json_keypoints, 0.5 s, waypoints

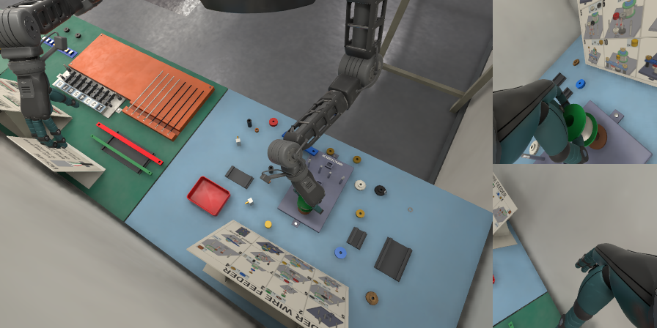R 405 -467 411, 0 0 -100, 100 0 0, 96, tips 15 -12 123, 21 106 124, 4 106 125, -13 107 122. L 491 155 84, -4 7 -100, -70 -71 -2, 22, tips 17 -21 107, 17 -72 107, 6 -45 63, -10 -43 56. Base. Camera 751 64 974, -40 -12 -91, -6 99 -10
{"right": {"points": [404.9, -466.5, 531.0, 346.9, -466.6, 411.0, 462.9, -466.5, 411.0], "thumb": [14.9, -12.0, 123.1], "index": [21.1, 105.6, 124.2], "middle": [3.9, 106.3, 125.3], "ring": [-12.5, 106.7, 121.6]}, "left": {"points": [496.2, 146.9, 204.0, 476.7, 139.7, 84.0, 506.3, 169.8, 84.8], "thumb": [16.9, -21.5, 107.0], "index": [16.8, -72.4, 107.1], "middle": [6.1, -45.0, 62.9], "ring": [-10.1, -43.4, 56.0]}, "base": [0.0, 0.0, 0.000]}

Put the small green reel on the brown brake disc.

{"right": {"points": [405.0, -466.5, 531.1, 347.0, -466.6, 411.0, 463.0, -466.5, 411.1]}, "left": {"points": [495.8, 146.9, 191.4, 481.8, 145.2, 71.4, 500.5, 164.2, 72.0], "thumb": [16.9, -32.8, 103.2], "index": [18.6, -60.6, 103.1], "middle": [6.1, -45.0, 62.8], "ring": [-10.1, -43.1, 56.0]}, "base": [-0.1, -0.1, 0.000]}
